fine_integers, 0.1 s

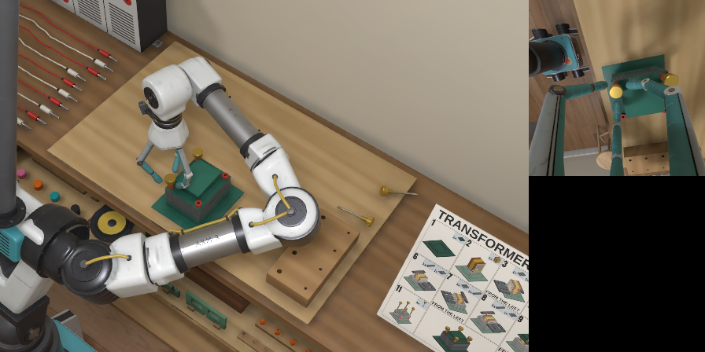R 423 -107 926, 0 0 -100, 77 -64 0, 38, tips 0 -25 200, 22 13 200, -22 13 199. Base. Camera -334 -824 2343, 51 31 -80, 60 -80 6
42282,-10696,92559,-28467,-13270,12,3793,0,-2537,19957,2202,1283,19951,-2166,1296,19945,0,0,0

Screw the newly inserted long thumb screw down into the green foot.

42228,-10646,92648,-22683,-21709,16,3460,0,-2237,19957,2002,1183,19951,-1966,1096,19945,1,7,-1
